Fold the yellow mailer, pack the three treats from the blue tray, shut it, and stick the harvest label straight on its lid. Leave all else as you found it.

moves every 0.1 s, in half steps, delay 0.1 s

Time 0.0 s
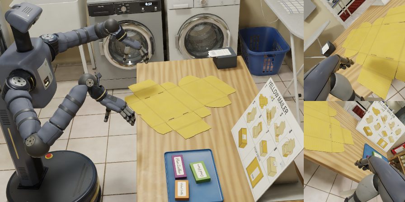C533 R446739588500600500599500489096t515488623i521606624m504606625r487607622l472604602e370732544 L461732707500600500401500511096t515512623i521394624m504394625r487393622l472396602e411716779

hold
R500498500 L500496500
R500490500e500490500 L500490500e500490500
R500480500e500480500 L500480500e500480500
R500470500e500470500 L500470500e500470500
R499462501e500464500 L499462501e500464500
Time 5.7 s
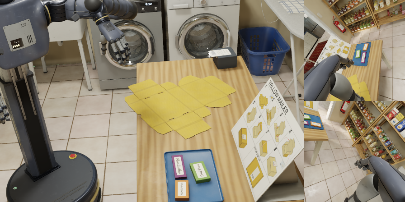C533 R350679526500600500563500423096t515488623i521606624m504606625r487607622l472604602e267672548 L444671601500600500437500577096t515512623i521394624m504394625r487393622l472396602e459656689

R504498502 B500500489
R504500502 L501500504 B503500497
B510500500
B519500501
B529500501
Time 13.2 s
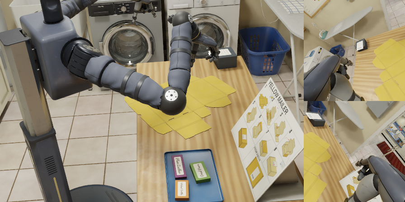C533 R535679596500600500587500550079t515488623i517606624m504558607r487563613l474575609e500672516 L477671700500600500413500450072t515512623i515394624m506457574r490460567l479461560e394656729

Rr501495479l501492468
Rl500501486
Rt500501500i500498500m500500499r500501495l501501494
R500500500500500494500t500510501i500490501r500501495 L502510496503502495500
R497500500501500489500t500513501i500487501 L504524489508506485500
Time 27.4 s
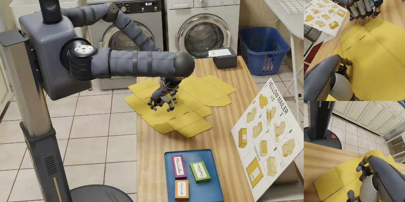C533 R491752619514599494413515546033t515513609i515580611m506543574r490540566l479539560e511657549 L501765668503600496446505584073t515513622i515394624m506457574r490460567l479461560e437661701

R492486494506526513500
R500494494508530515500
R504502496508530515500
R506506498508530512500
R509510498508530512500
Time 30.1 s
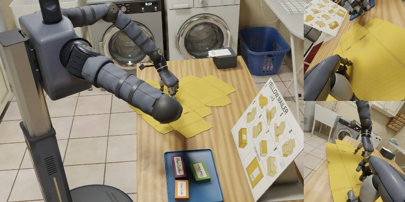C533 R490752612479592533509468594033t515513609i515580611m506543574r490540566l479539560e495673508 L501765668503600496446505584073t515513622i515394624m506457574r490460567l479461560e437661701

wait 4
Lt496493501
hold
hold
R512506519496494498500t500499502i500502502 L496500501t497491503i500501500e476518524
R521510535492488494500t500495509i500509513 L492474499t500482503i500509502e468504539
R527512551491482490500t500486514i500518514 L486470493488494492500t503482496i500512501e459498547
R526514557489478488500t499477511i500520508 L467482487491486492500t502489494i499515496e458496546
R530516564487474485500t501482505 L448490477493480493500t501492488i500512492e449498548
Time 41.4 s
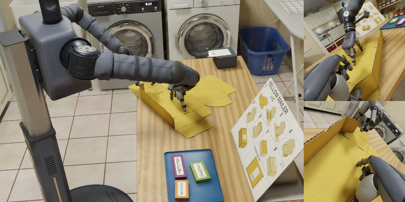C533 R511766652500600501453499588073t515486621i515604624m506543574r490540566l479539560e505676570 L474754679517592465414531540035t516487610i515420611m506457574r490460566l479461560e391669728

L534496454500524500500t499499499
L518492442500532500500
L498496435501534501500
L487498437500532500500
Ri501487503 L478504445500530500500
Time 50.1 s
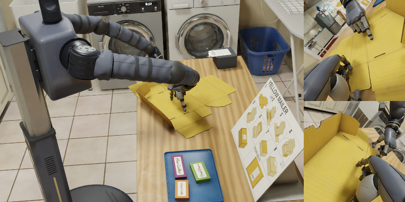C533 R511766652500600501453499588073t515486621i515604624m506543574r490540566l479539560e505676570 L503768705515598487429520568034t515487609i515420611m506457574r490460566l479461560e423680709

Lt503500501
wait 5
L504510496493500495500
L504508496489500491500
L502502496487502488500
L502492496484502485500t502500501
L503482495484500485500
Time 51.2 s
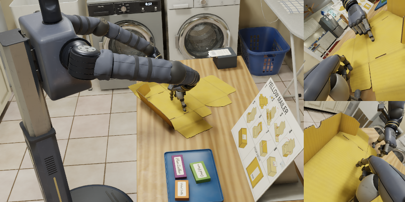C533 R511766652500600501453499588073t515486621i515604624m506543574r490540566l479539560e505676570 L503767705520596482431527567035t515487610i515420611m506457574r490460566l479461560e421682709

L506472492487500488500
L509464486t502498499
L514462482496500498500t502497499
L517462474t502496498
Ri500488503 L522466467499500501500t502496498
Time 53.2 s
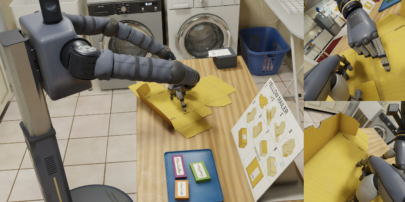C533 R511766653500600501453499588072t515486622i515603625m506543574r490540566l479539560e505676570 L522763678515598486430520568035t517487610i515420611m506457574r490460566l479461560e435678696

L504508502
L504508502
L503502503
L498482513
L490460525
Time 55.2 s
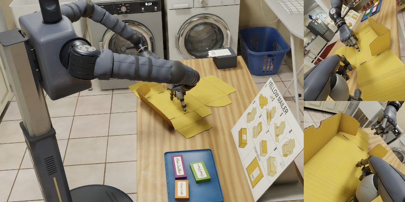C533 R511766652500600501453499588072t515486622i515603624m506543574r490540566l479539560e505676570 L480756706513598485439519577034t516486609i515420611m506457574r490460566l479461560e403663726

L460540524501506501500
L471532518500504500500
L479526516
L491514508499502501500
hold
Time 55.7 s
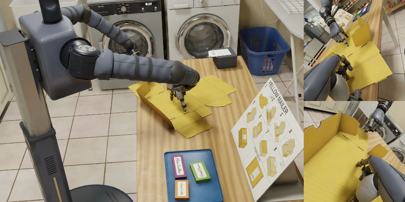C533 R511766652500600501453499588072t515486622i515604624m506543574r490540566l479539560e505676570 L469765712512598485443519580034t516486609i515420611m506457574r490460566l479461560e398669726

hold
L504504502
hold
hold
L506510500
L507518499
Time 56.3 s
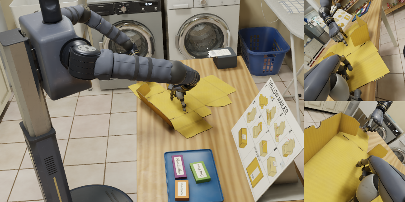C533 R511766652500600501453499588072t515486622i515603624m506543574r490540566l479539560e505676570 L468766712511598484444519580034t516486609i515420611m506457574r490460566l479461560e399669726

L506522498
L504520499
L507512496
L510512491
L511512488
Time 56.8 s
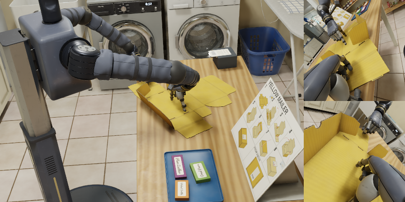C533 R511766652500600501453499588072t515486622i515603624m506543574r490540566l479539560e505676570 L469768711511598485443519580033t516486608i515420611m506457574r490460566l479461560e400671725

L509510486t500501502
Ri501488503 L508508491492500497500
L504506496485500492500t500501502
L501498499478500487500
L501490499474500483500
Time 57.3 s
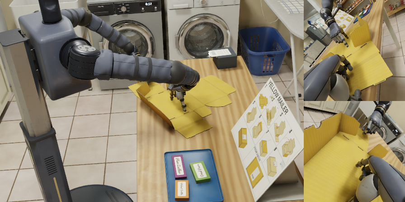C533 R511766652500600501453499588072t515486622i515603624m506543574r490540566l479539560e505676570 L470767709515597479444525579035t515488609i515420611m506457574r490460566l479461560e400673725

L504478499473500481500
L506468498474500483500t500498500
L509462489t500497499
L514460482t500496499
L519460473496502498500t501495498
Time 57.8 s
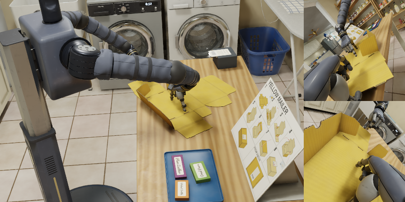C533 R511766653500600501453499588072t515486622i515603624m506543574r490540566l479539560e505676570 L470759709527589464448545573037t515490611i515420611m506457574r490460566l479461560e395677725

L522466467
L523474466t501495498
L522486470499502501500
L507506493505502506500t502498500
L495524518512500511500
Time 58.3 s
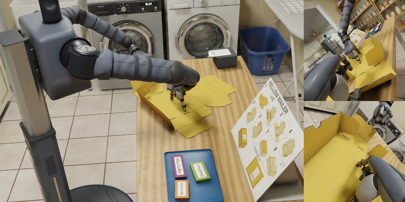C533 R511766652500600501453499588072t515486622i515603624m506543574r490540566l479539560e505676570 L474751703526589464449545573032t515485608i515420611m506457574r490460566l479461560e393671727

L487542530518500514500t501500501
L485554535522500516500t500501501
L488564529523500517500t499502501e527500492
L498566515522500516500
L510544494514500509500
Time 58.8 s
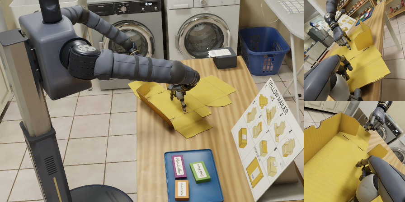C533 R511766652500600501453499588072t515486622i515603624m506543574r490540566l479539560e505676570 L469764711514597481444523580033t516486609i515420611m506457574r490460566l479461560e397670727

L518518476504500504500
L520498471
L519490473
L517480480
L517470483
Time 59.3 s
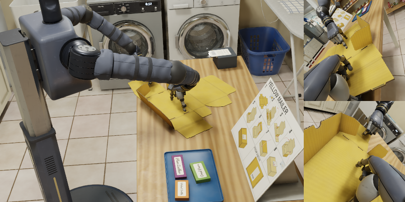C533 R511766652500600501453499588072t515486622i515603624m506543574r490540566l479539560e505676570 L473766705511598485443519580034t516487610i515420611m506457574r490460566l479461560e401670725

L518460478
L521456473
L523452466t499500500
Rt499506501 L525450462
L531450457t499499499
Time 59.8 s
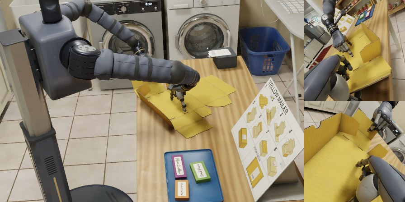C533 R511766652500600501453499588072t515486622i515603624m506543574r490540566l479539560e505676570 L477753697511598485443519580035t515487610i515420611m506457574r490460566l479461560e402661726

L536452450
L537460446
L536470450t500499500
L531482459
L523492472
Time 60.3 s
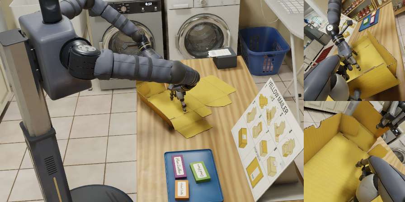C533 R511766652500600501453499588072t515486622i515603624m506543574r490540566l479539560e505676570 L485742684511598485443519580034t515487609i515420611m506457574r490460566l479461560e408652725

Ri500488503 L515500484t500499500
L507506496
L493512519r500500499
L482518543
L475520554
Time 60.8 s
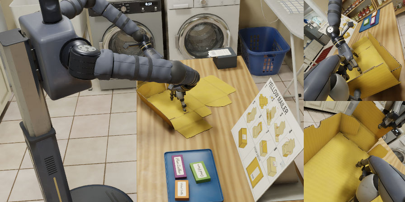C533 R511766652500600501453499588072t515487622i515603624m506543574r490540566l479539560e505676570 L486740682511598485443518580034t515487609i515420611m506457574r490460566l479461560e410650724

L472520559
L466534570
L460544578e454538514
L463526570
L476498551
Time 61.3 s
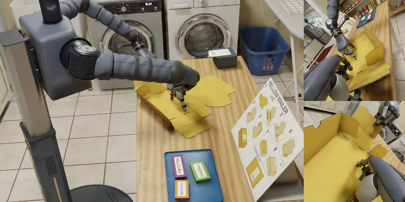C533 R511766652500600501453499588072t515487622i515603624m506543574r490540566l479539560e505676570 L475748700511598485443519580033t515486609i515420611m506457574r490460566l479461560e399657728

Ri501488503 L491472526
L501462510
L504474502
hold
hold
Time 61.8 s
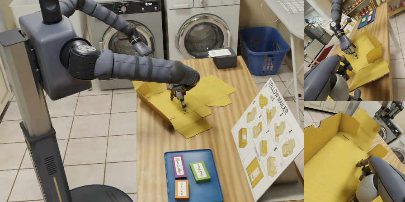C533 R511766652500600501453499588072t515486622i515603625m506543574r490540566l479539560e505676570 L472741705511598485443519580033t515486609i515420611m506457574r490460566l479461560e393653730

hold
Ri501489502
hold
hold
Ri501488503
hold
hold
hold
hold
hold
hold
hold
hold
Rt498506501
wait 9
Lt500501501i500499501
Lt501504507i501494508m500499510
Lt502512512i503485513m499490530
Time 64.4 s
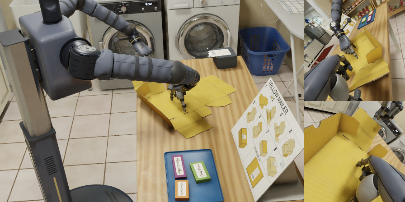C533 R511766652500600501453499588072t515486622i515604624m506543574r490540566l479539560e505676570 L472742705511598485443519580034t515486609i515419611m506457574r490460566l479461560e394653730

Lt500520512i506479511m499462546
Lt498519507m500447539
Lt500513502i505494502m501450519
Lt500506500i503497500m501474503
Lm501487499
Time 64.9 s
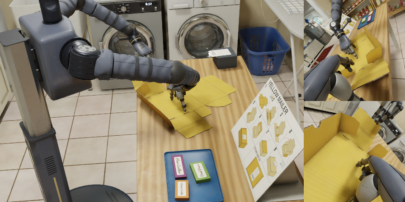C533 R511766652500600501453499588072t515486622i515604624m506543574r490540566l479539560e505676570 L472742705511598485443519580094t515510623i522396625m505406626r490460566l479461560e394653730

hold
R499526493t499514504i500485503 L506500500m500497500
R499502493t500519501i500482498 L512490489503500503500
R503478492t500521497i500483497 L518480476505502503500e504486499
R515478487500502500500t501515493i500487491 L525468462507502505500e513480497
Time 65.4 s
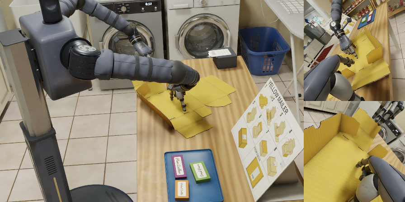C533 R511766652500600501453499588070t514488622i514602624m506543574r490540566l479539560e506675569 L473741705511598485443518580096t515512623i523394624m506394625r490460566l479461560e394652730

R525486483504504502500t501507491i500497492 L526466448508502506500e532470491
R535496477505504503500i500497493 L534484433511504506500
R544502472505506503500t500504495i500499498 L539514423509504508500
R557502468508508503500t500512496i501489497m500500498r500501498l500500499 L543540428507502505500
R563502466510508505500t499502496i500498496m500500499r500501500l501500500 L538560434505500503500
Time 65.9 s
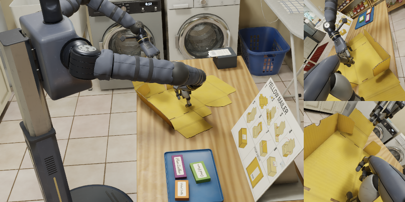C533 R519762647498600503456496590037t516511614i515582614m506543574r490540566l479539560e507675564 L481737689504600493445508583096t515512623i523394624m506394625r490460566l479461560e405646726

R563502463510508505500t500505500i501495499m500500499r500500499l500500499 L534566438505500503500
R562500464508508503500t500496498i500504498m500500501r500500501l500500501 L532566440504502502500
R562502464508508503500 L531564441504502502500
R559504467508508503500 L530560444504502502500
R550506472508508503500 L527552452504502502500
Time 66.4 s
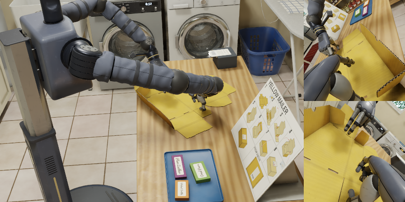C533 R536762638495599512463487592031t515515610i516579611m506543574r490540566l479539560e505680559 L491754672501600498446502584096t515512623i523394624m506394625r490460566l479461560e423655715

R538508477507506502500t500499500 L522544462
R525514486504504502500 L510536478503500500500
R512518492504504502500 L502530493
L499524501
R500504500 L497522503
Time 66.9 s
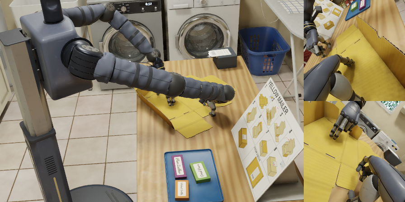C533 R545765633493598519468480593033t515514609i516580610m506543574r490541566l479539560e502686565 L496765664499600500447499585096t515512623i523394624m506394625r490460566l479461560e431663707

L499524501
L499528501
hold
hold
Lm498499502
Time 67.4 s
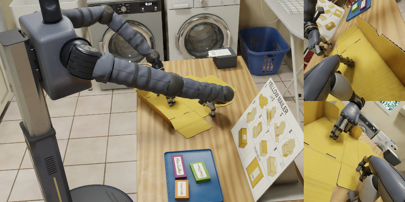C533 R545765633493598519468480593033t515513609i516580610m506543574r490541566l479539560e502686565 L496766664502600498446503584096t516513623i523394624m507394624r490460566l479461560e430666707

Lm498499503
Lt499498501
R506504500 Lm498498503
hold
Lm497498502
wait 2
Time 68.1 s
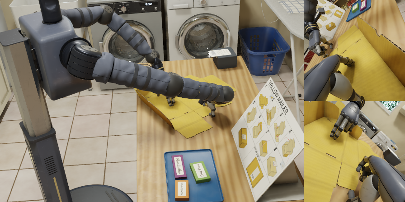C533 R545765632493598519469480593033t515513609i516580610m506543574r490541566l479539560e502686565 L496765664503600498446503584096t515512623i523394624m507394625r490460566l479461560e429666708

R503510500
R500518500501502501500
R500522503 Lm497497501
R501520504
R501514507
R496514511
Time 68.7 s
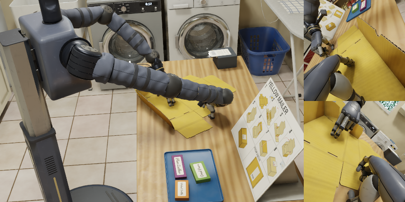C533 R544768632494598520470479593033t516514609i516580610m506543574r490541566l479539560e501688567 L496765664503600498447503584096t515512623i523394624m506394625r490460566l479461560e429666708

R496512514 Lt499498500
R495512512t500499501 Lm497497501
R495512510t500499502
hold
Lt500499500m497496501
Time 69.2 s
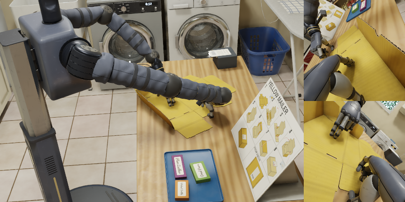C533 R543768634494598519470480593033t515513608i516580610m506543574r490541566l479539560e501688567 L496765664503600498447503584096t515512623i523394624m506394625r490460566l479461560e429666708

Lm498496501
hold
R500512503505500503500 Lt500501499
R498508504512500505500t502500501 Lt500503498
R500502503518500508500 Lt500504498
R498494504522498510500t502501501
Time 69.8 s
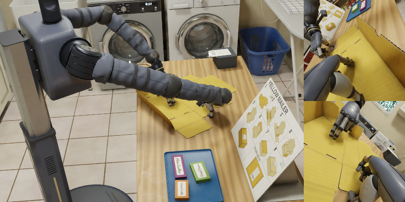C533 R543767635493597523470476592034t515513609i516580610m506543574r490541566l479539560e500689567 L496766664503600498447504585096t515512622i523394624m506394625r490460566l479461560e429667708

R498482507521498508500
R497470508517500507500 Lm497496501
R493464514510500505500
R492462521t502504499
R487462528 Lm496495501
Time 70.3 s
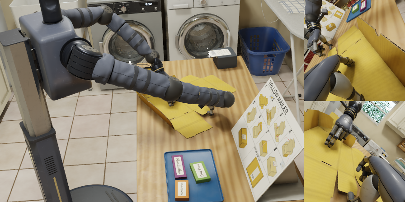C533 R543761635489593536471462588036t514510611i516580610m506543574r490541566l479539560e501689562 L496766664503600497447504585096t515515620i523394624m507394625r490460566l479461560e429667708

R482466534t502505498 Lt500499501
R479476540494500500500t502505498 Lt500498502
R477486544487500498500
R476498545483500496500t502502500 Lm497494501
R477508547483500496500 Lt500499500
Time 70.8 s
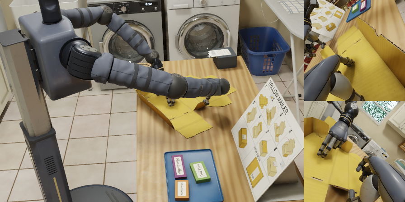C533 R539751642490594532471467590031t515516608i516580610m506543574r490541566l479539560e505682556 L496766664503600497447504585096t515515621i523394624m506394625r490460566l479461560e429667708

R480518547485500498500t502499502
R483528547487498498500t502497503
R487536546492500499500t501494504
R490530549t499496502 Lt500502499m497496501
R492530542t498498501
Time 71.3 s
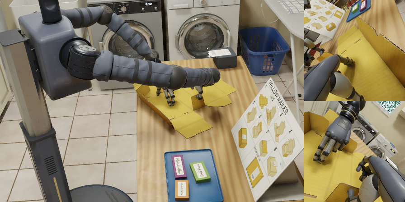C533 R533754654493598519469479593032t518515610i516580610m506543574r490541566l479539560e505679567 L496766664503600497447504585096t515514621i523394624m507393625r490460566l479461560e429667708

R493536538t498499500 Lt500501499
R494538529t498500500
R494538524
R498528513t499500499 Lt500499501m496496500
R501518507t500500499 Lt500500501
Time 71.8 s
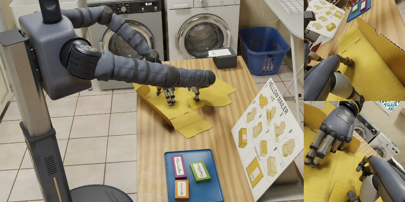C533 R530762663493598519470479593034t515512610i516580610m506543574r490541566l479539560e498685580 L496766664503600497447504585096t515516620i523394624m507393626r490460566l479461560e429667708

hold
Rt500501500
Rt501501500
Lt501499500
R506502500t502504497i501496497
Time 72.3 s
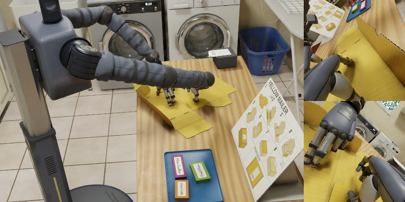C533 R529764664493598520470479593033t515513609i516580610m506543574r490541566l479539560e497687582 L496766664503600497447504585096t514517621i523394624m506393625r490460566l479461560e429667708

R510492496496500496500t501505497i501495497
R516480491491500490500t500505498
R518478484488502487500t500505500i500495500
R518484481487502488500t500505500i500495500 Lm496497502
R515492481489500491500i500495500
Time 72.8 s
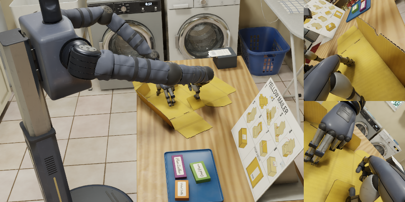C533 R532760661502599513469488594023t516520607i517573608m506543574r490541566l479539560e502681576 L496766664503600497447504585096t515516620i523394624m506393625r490460566l479461560e429667708

R514498485491500492500i501495500
R514504485492500494500i501495500
R513504488493500495500t500501500i500495500
R512504487493500495500t501503500i501495500
R513502488493498493500t501504500i501495500
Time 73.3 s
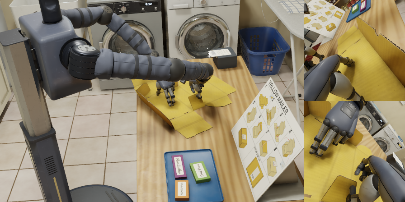C533 R534758657508600505469497595017t516523607i517566608m506543574r490541566l479539560e505675573 L496766664503600497447504585096t515516620i523394624m506394625r490460566l479461560e429667708

R513502488495500494500t501505500i501495500
R512502487493500495500t500504500i500495500
R513502488492500494500t500504500i500495500e505478503
R513504488492500494500t500504500i500495500
R512504487493500495500t500504500i500495500
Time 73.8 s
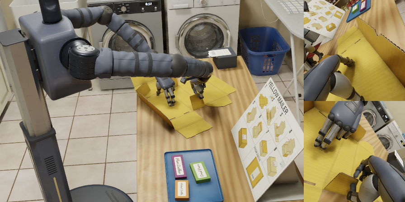C533 R537758653515599499469506595006t517530607i518558608m506543574r490541566l479539560e506670573 L496766664503600497447504585096t515516620i523394624m506394625r490460566l479461560e429667708

R512502487493500495500t500504500i500495500 Lt500499500
R513502488493500495500t500504500i500495500
R513502488493500495500t500504500 Lt499500500m496496501
Rt500504500 Lt500501500
R506504498499500499500t500499499i500499499 Lt500501500
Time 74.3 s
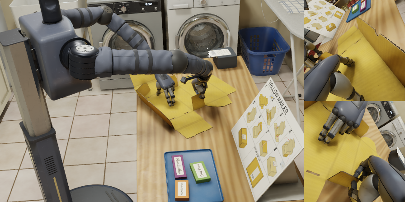C533 R539757649520598493469513594000t517536607i519552608m506543574r490541566l479539560e507667572 L496766664503600497447504585096t515516620i523394624m506394625r490460566l479461560e429667708

Rt501506496i502492495m500500499r500500499l500500498
Rt502514491i503486490m500500497r500500497l501500497
R499500499503498500500t503520487i504482486m500500497 Lm497496500
R489494496507498502500m500500497r500500497l501501497
R481488493513500502500t503520487i504481485m500500497r500500497
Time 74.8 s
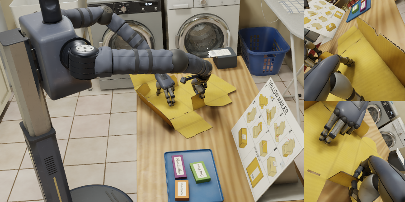C533 R539757649521598494468512594000t517537606i519551608m506543571r490540563l479539557e508666571 L496766664503600497447504585096t515517620i523394624m506393625r490460566l479461560e429667708

R474486488515500502500m500500497r500500497l500500498
R465488485517498504500m500500497r500500497l500500498
R460492485518498505500t505521486m500500497r500500497l500500498
R456498486520498504500 Lm496496502
R454504484520498504500m500500497r500501497l500501498
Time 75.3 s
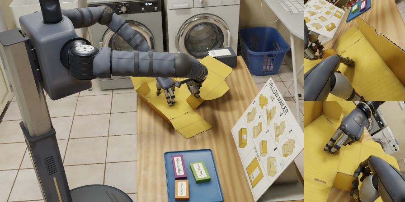C533 R531752646520598509468497595000t514537606i519550609m507544566r490540559l479540554e510663558 L496766664503600497447504585096t515517620i523394624m507394624r490460566l479461560e429667708

R453512486518498505500
R453518489518498505500
R455524489518496505500t508519489i505480482m500501498r499501499l500501499
R459526490515496505500 Lt500497501
R468528494512496505500t508518492i506478480m500501499r500501499
